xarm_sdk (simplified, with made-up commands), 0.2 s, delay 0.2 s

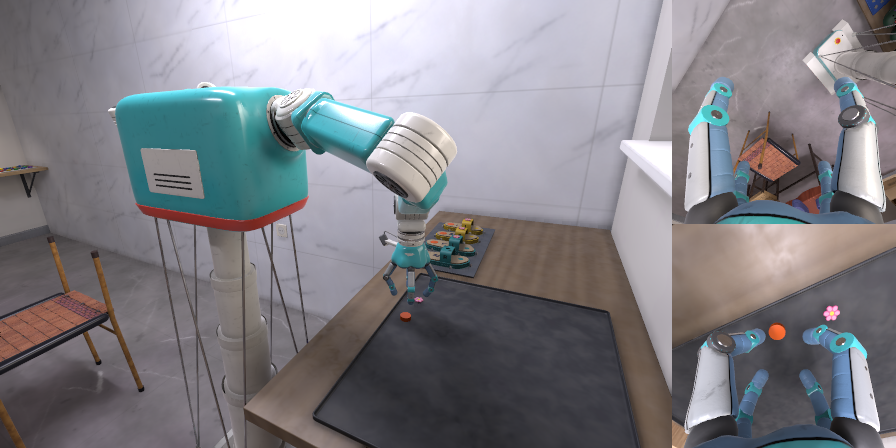R 98 -477 78, 1 -1 -100, 35 -94 1, 58, tips 0 -36 123, 36 0 123, 0 36 123, -36 0 123. L 339 376 350, 0 0 -100, 0 -100 0, 126, tips 0 73 123, 73 0 123, 0 -73 123, -73 0 123. Base. Camera -613 -705 509, 81 48 -33, 50 -87 -5
right.set_servo_cartesian([97.9, -477.2, 78.5, 179.3, -0.3, 20.6])
right.set_gripper_position(390)
right.move_thumb(0.0, -35.6, 123.0)
right.move_index(35.6, 0.0, 123.0)
right.move_middle(0.0, 35.6, 122.9)
right.move_ring(-35.7, 0.0, 123.0)
left.set_servo_cartesian([339.2, 376.4, 350.5, 180.0, 0.1, 0.0])
left.set_gripper_position(850)
left.move_thumb(0.0, 72.7, 123.1)
left.move_index(72.8, 0.0, 123.1)
left.move_middle(0.0, -72.8, 123.1)
left.move_ring(-72.8, 0.0, 123.1)
base.move(0.0, 0.0, 0.0)

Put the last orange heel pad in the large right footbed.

right.set_servo_cartesian([88.1, -470.7, 70.0, 179.7, 0.4, 19.3])
right.set_gripper_position(391)
right.move_thumb(0.0, -36.4, 123.0)
right.move_index(35.5, 0.0, 123.1)
right.move_middle(0.0, 35.2, 122.9)
right.move_ring(-35.6, 0.0, 123.1)
left.set_servo_cartesian([339.8, 376.1, 350.6, 180.0, 0.0, 0.0])
base.move(-0.2, 0.0, 0.0)
